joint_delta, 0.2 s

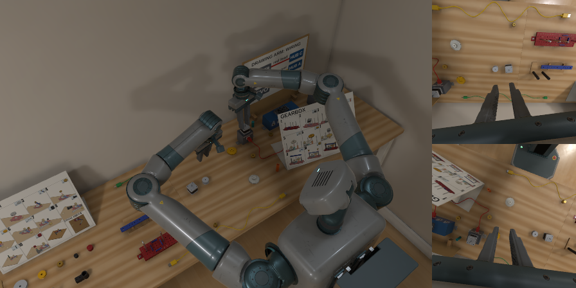R joints 108 29 -100 77 -72 95 -141, 685 -193 317, -7 -1 -100, -14 99 0, 27. L joints 104 22 -89 100 87 -92 85, 645 60 320, 28 4 -96, -13 99 0, 27. Torso joints 728. Base. Camera -178 490 1435, 57 -34 -75, -57 -82 -6

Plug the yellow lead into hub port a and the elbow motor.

R502508496524497492540506 L497510500511503499521506 B500500500
